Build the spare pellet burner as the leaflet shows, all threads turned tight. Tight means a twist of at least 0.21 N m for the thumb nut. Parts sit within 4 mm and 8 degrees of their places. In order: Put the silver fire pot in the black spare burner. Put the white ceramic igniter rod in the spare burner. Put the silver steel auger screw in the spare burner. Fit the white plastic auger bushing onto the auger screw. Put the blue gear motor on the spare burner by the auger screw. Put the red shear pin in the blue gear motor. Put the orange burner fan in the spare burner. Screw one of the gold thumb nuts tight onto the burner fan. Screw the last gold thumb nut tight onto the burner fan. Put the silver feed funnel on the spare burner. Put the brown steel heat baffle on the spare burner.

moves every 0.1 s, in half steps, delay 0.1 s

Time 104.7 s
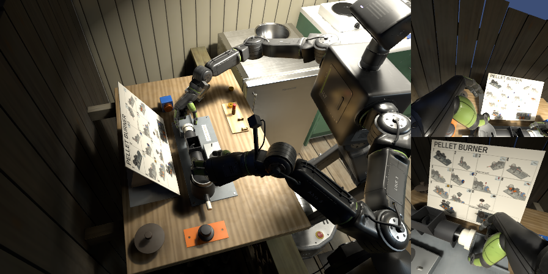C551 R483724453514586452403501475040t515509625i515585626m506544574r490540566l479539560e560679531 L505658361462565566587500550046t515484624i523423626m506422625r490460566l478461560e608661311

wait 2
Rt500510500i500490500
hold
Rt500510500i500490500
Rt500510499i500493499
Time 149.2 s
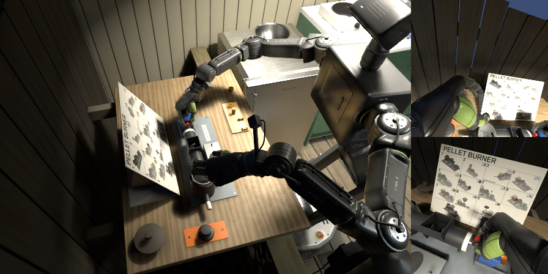C551 R485718447510590459403499475002t515534624i516559625m506545563r490543556l478542551e558677528 L505658361462565566587500550046t515484624i523423626m506422625r490460566l478461560e608661311

R502504502
R502502502
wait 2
Lt500501500i500499500m500501500
Lt500507501i499492501m499509497
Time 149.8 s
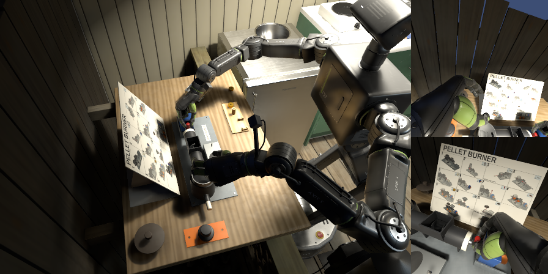C551 R485718447510590459403499475002t516534624i516559625m506545563r490543556l478542551e558678528 L505658361462565566587500550046t515484624i523423626m506422625r490460566l478461560e608661311

Lt500517501i496481501m499525480
Lt500524499i495479499m499532460
Lt500522498i494481497m500521460
Li497489497m501509474
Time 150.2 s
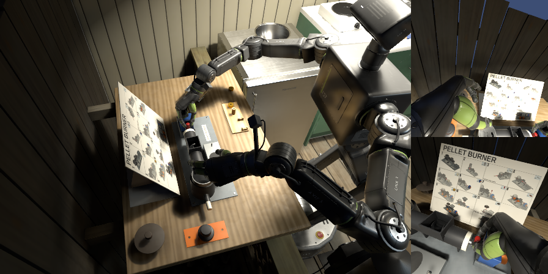C551 R485718447510590459403499475002t516534624i516559625m506545563r490543556l478542551e558678528 L505658361462565566587500550060t515503625i519403626m505453595r490460566l478461560e608661311

Li497494498m501501488
Lm501501494
Lm500500495
Rt500505499i501495499 L502500502500496498500t500484502i499511502
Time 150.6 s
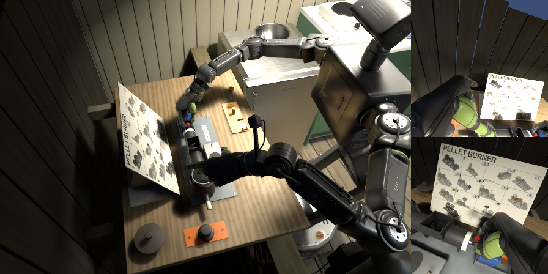C551 R485718447510590459403499475002t516534624i516559625m506545563r490543556l478542551e558678528 L505658361462565566587500550072t515512623i516394624m506456575r490460566l478461560e608661311

Rt501500500i500499500 L504502504500490498500m500500499
Rt500498500i500502500 L505508507498478496500t500486501i500514501
Rt500496500i500504500 L505514511497464494500t500491500i500511500
R502498500t499491500i499509500m500500502r500499502l500499501 L505518515497454492500t500491500i500510500
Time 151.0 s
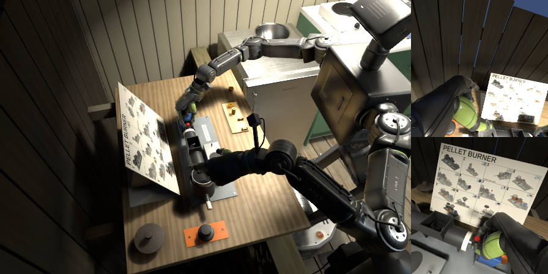C551 R485718447510591459403499475005t516532624i516561625m506545563r490543556l478542551e558678528 L505660361456566561580498560049t515496625i515409626m506456574r490460566l478461560e607661312

R502490500t499491500i499509500m500499505r500497503l501497503 L504520517497446492500t500496500i500504500
R502480502t499494500i499506500m500499504r500498506l500499504 L505520515497442492500t500497500i500504500
R502470502t500498500m500499507r500499504l500499503 L505522515497442492500t500498500i500504500
R502468502m500501504l501500506 L502522516497442490500e433490548
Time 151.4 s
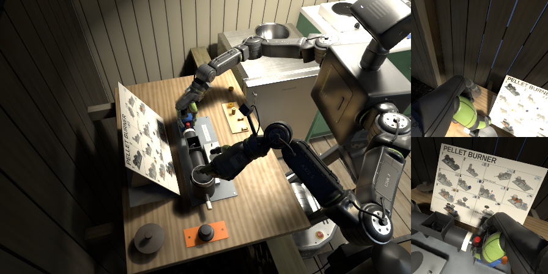C551 R485716447510591459403499475018t515524624i515570625m506544567r490540560l478540554e558677528 L505665363440571538550496586039t515490625i515416626m506456574r490460566l478461560e596660318

R502474500m500501504r500500502 L502522516497442490500
R502484500m500500502r500500502 L503528510497444490500t500496499i500505499m500500499r500500499
Rm500499503r500500502 L504540502497450490500t500499500i500500499m500501500r500500501
Rm500500502r500500502 L507556489497456492500t500495499i500505499m500500499r500500499l500500499
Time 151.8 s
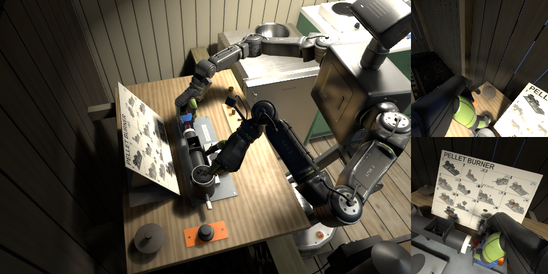C551 R485712447510590459403499475018t515524624i515570625m507544573r490541563l479540559e558675528 L505672364435576507506496600032t515486624i515421625m506456574r490460566l478461560e583660329

Rm500500502r500500502 L513574473499464494500t500502500i500497500m500500501r500500501l501500500e488530517
Rr500500502 L516588459498470496500e506532497
L517596449498474496500e515538489
L517598449499476494500e515544493
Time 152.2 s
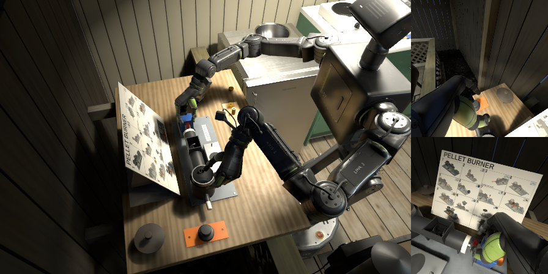C551 R485712447510590459403499475018t515524624i515570625m507543574r490541565l479540559e558675528 L507688357438578492485497599034t515487624i515419625m506456575r490460566l479461559e583667330

L515598451501476494500e515544495
L515594453500476496500r500500499e512542499
L516588455498478496500e512538501
L513572465498482496500
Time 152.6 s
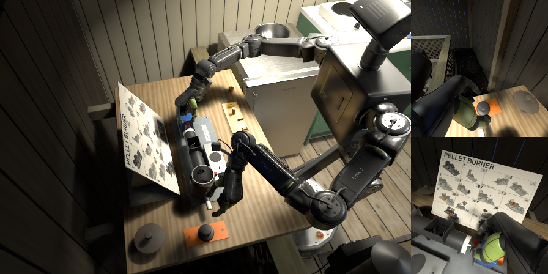C551 R485712447510590459403499475018t515524624i515570625m507543574r490541566l479540559e558675528 L510709346443580482467498594035t515488624i515419625m506456575r490460566l479461560e586676329

L510548477498488498500
L505524488500494500500
L502508496500498500500
L502498498
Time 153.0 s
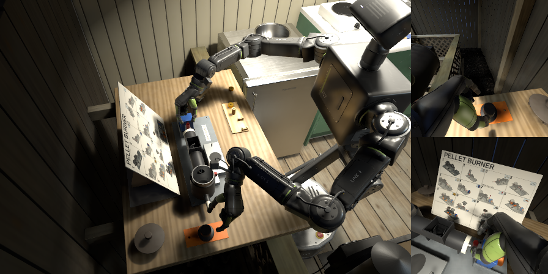C551 R485712447510590459403499475018t515524624i515570625m507543574r490541566l479540559e558675528 L512719342446581477460499592035t515488624i515419625m506456575r490460566l479461559e587679330

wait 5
L502498500
hold
hold
L498508498
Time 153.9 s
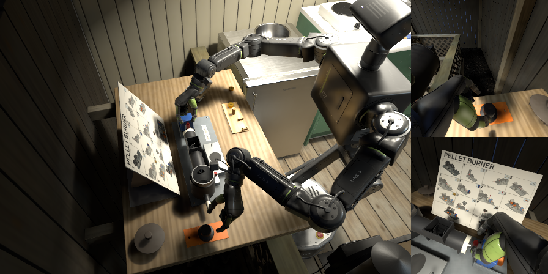C551 R485712447510590459403499475018t515524624i515570625m507543574r490541566l479540559e558675528 L512719342446581477460500592035t515488624i515419625m506456575r490460566l479461559e587679330

L492522497
L484540496500500498500
L480552494
L480550494
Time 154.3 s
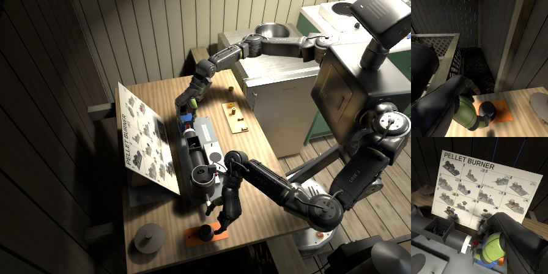C551 R485712447510590459403499475018t515524624i515570625m507543574r490541566l479540559e558675528 L509725341447581477460500592035t515488624i515419625m506456575r490460566l479461559e586682333

L484540494502500500500e490510515
L490526497
L494514497
hold
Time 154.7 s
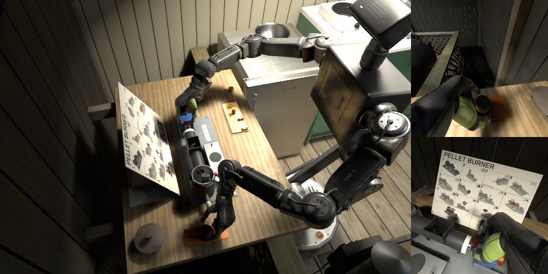C551 R485712447510590459403499475018t515524624i515570625m507543574r490541566l479540559e558675528 L505733340447582477460499592035t515488624i515419625m506456575r490460566l479461559e585684335

hold
hold
Lt500488500i500512500
hold
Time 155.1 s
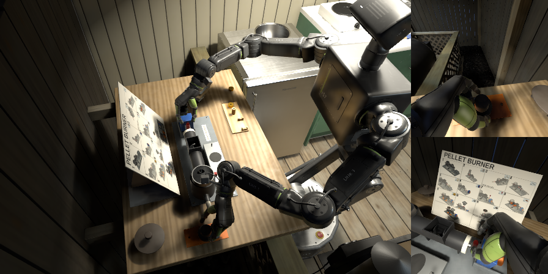C551 R485712447510590459403499475018t515524624i515570625m507543574r490541566l479540559e558675528 L505734339447582477460499592032t515486625i515421625m506456575r490460566l479461559e585684335

Lt500489500i500512500
Lt500490500i500502501
Lt500496499i500505499m500500499
Lt501484495i502518495m500500497r500500498l500499498
Lt503473490i505531489r500500497l500500497
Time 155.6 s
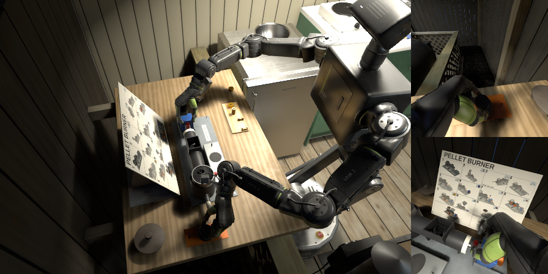C551 R485712447510590459403499475018t515524624i515570625m507543574r490541566l479540559e558675528 L505734339447582477460499592019t515476625i515428626m506456574r490460566l479461559e585684335

Lt504467488i506534487m500500497r500500497
L502492502t504466487i505534486m500500497r500500497l501500498
L504486504500502500500m500500497r500500497l501499498
L511468513500506500500m500500497l501499498
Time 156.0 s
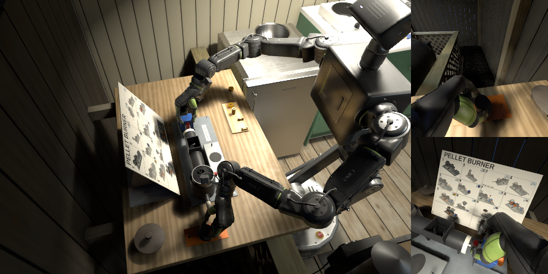C551 R485712447510590459403499475018t515524624i515570625m507543574r490541566l479540559e558675528 L505733340447582478460499592017t514475624i514430625m506456570r490460562l479460556e585684335

L522446524500514500500m500500497r500500497l500500498
L531424537502524500500
L540412546502530500500m500500497r500499497l500500498e517464466
L545408553500534500500e515458467
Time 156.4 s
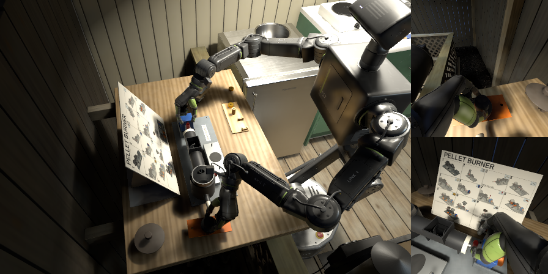C551 R485712447510590459403499475018t515524624i515570625m507543574r490541566l479540559e558675529 L511719347444582487475498597017t515475624i514430625m507456566r490460559l479460553e588679328

L547408555500536500500m500500497r500499498l500499498
L547412557500536500500
L546420561500538500500
L546440569500544500500m500499499r499499499l500499499
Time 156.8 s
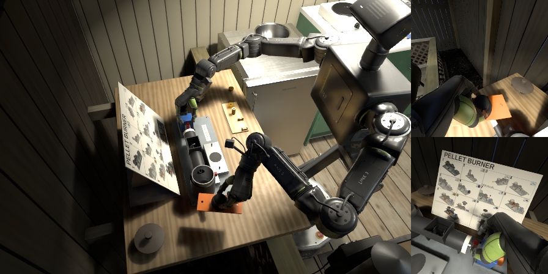C551 R485712447510590459403499475018t515524624i515570625m507543574r490541566l479540559e558675528 L520702360443582502502499600017t515475624i514430625m507456564r490459557l479459552e591672323

L543462579500550500500e507482489
L534480588500554500500e503488492
L523492593500558500500r500498499e498494500
L507500595502558500500e493502505
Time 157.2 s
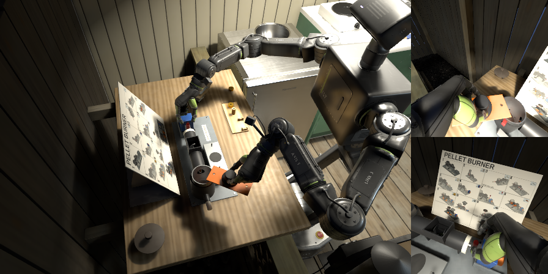C551 R485712447510590459403499475018t515524624i515570625m507543574r490541566l479540559e558675528 L527697379448582524540499592018t515475624i514430625m507455563r490458556l478458551e592669322

L491510596502556500500e484506517
L481526593500554500500e482514520
L473544588500550502500e482522524
L470556583502546502500e484528525
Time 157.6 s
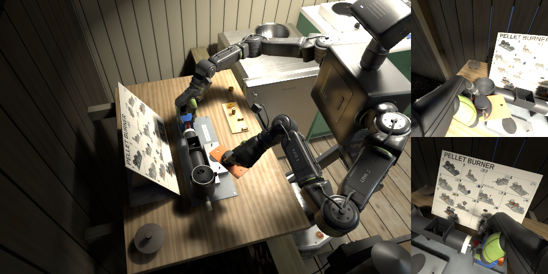C551 R485712447510590459403499475018t515524624i515570625m507543574r490541566l479540559e558675528 L524702397460582540570499572018t515475624i514430625m507455563r490457556l478458551e588672326

L468562579502546500500e483530527
L469560569502540500500e483528528
L473556552500530502500e485526527
L479544532500520502500e490520519
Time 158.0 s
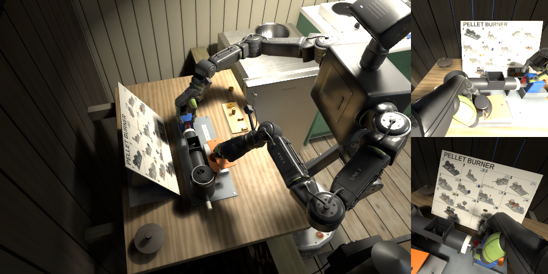C551 R485712447510590459403499475018t515524624i515570625m507543574r490541566l479540559e558675528 L517715414474582551588498547018t515475624i514430625m507455563r490457556l478458551e585678332

L489528513e497514510
L494512499e500506504
hold
hold
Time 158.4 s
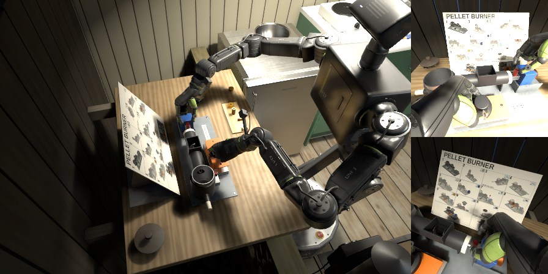C551 R485712447510590459403499475018t515524624i515570625m507543574r490541566l479540559e558675528 L515721416477582552591499541018t515475624i514430625m507455563r490457556l478458551e584680333

hold
hold
hold
hold
hold
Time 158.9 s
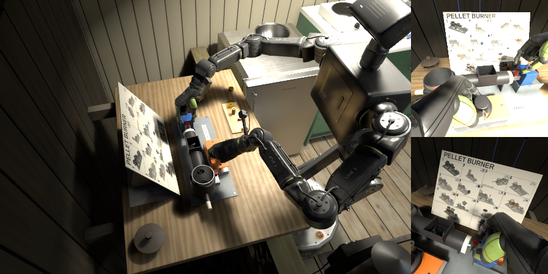C551 R485712447510590459403499475018t515524624i515570625m507543574r490541566l479540559e558675528 L514721416477582552591499542018t515475624i514430625m507455563r490457556l478458551e584680333

L502498498
L500502498502502502500
L498506496
L500508496502500502500
L502506498
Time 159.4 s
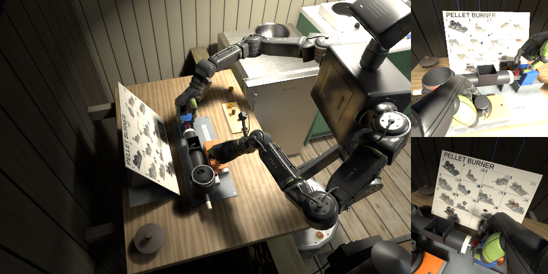C551 R485712447510590459403499475018t515524624i515570625m507543574r490541566l479540559e558675528 L514723416476581553591500541018t515475624i514430625m507455563r490457556l478458551e585681333

L502506500
L502508500
L504510500
L504508498
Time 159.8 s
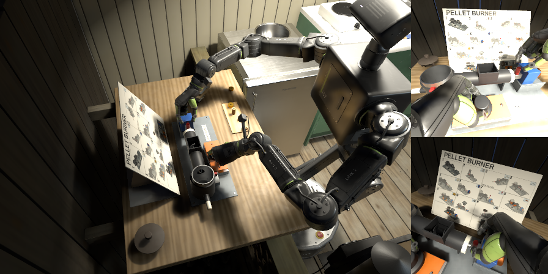C551 R485712447510590459403499475018t515524624i515570625m507543574r490541566l479540559e558675528 L514725416476581553591500541018t515475624i514430625m507455563r490457556l478458551e586682333

L502506498
L502506498
L502508500
L504506500
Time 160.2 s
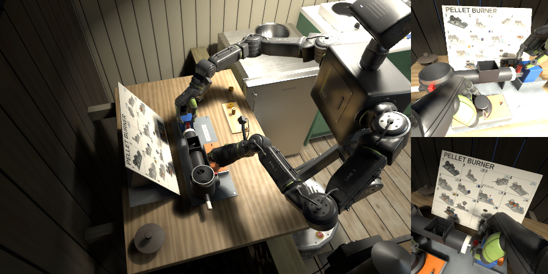C551 R485712447510590459403499475018t515524624i515570625m507543574r490541566l479540559e558675528 L514727416476581553591500541018t515475624i514430625m507455563r490457556l478458551e586684333

hold
L502496500t502467487
hold
hold
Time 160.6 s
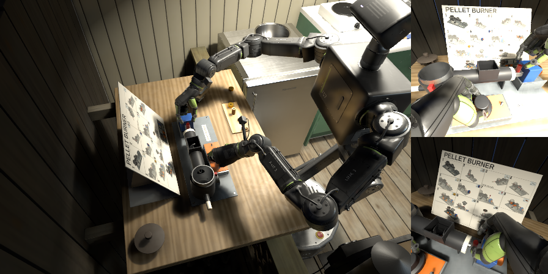C551 R485712447510590459403499475018t515524624i515570625m507543574r490541566l479540559e558675528 L514727416476581553591500541018t514475624i514430625m507455563r490457556l478458551e586684333

hold
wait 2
R505490509t500495500i500505500 Lt502481495i503520495
R508482519502500500500 Lt500498500i500502500
R516472540506500501500t500495500 Lt500502500i500498500
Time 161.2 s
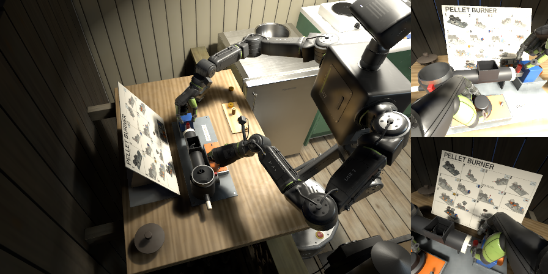C551 R485711449510591459403499475021t515522624i515572625m507543575r490541566l479540559e558674530 L514727416476581553591500541018t514476624i514430625m507455563r490457556l478458551e586684333

R524470559510500503500 Lt500504500i500496500
R537474576518500504500 L504494498t500510500i500491500m500501502r500501502l500501501
R550482585524500504500 L504488496t501513500i501488500m500501506r500502504l500501504
R562490584526500505500 L503474492500498500500t501508500i501494500m500502507r500504505l500501503
